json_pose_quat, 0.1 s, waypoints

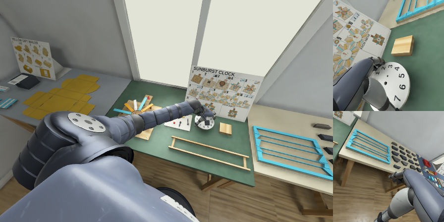R 351 -481 242, 0 0 -100, 100 0 0, 96, tips 15 -12 123, 21 106 124, 4 106 125, -13 107 122, -28 104 102. L 606 136 31, 1 -1 -100, -89 46 -2, 96, tips 16 17 120, 21 -115 118, 4 -115 119, -13 -112 119, -28 -109 99. Base. Head 39 52. Camera 109 47 703, 48 39 -78, 63 -78 0
{"right": {"position": [0.351, -0.481, 0.242], "rotation": [0.000, -0.707, -0.707, 0.000], "gripper": 0.096, "thumb": [0.015, -0.012, 0.123], "index": [0.021, 0.106, 0.124], "middle": [0.004, 0.106, 0.125], "ring": [-0.013, 0.107, 0.122], "little": [-0.028, 0.104, 0.102]}, "left": {"position": [0.606, 0.136, 0.031], "rotation": [0.004, -0.518, 0.856, -0.007], "gripper": 0.096, "thumb": [0.016, 0.017, 0.120], "index": [0.021, -0.115, 0.118], "middle": [0.004, -0.115, 0.119], "ring": [-0.013, -0.112, 0.119], "little": [-0.028, -0.109, 0.099]}, "base": [0.000, 0.000, 0.000], "head": [0.682, 0.899]}

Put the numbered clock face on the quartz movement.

{"right": {"rotation": [-0.005, -0.703, -0.711, -0.003]}, "left": {"position": [0.607, 0.134, 0.031], "rotation": [0.004, -0.521, 0.853, -0.007], "thumb": [0.013, -0.005, 0.125], "index": [0.020, -0.095, 0.124], "middle": [0.005, -0.108, 0.121], "ring": [-0.012, -0.105, 0.121]}}
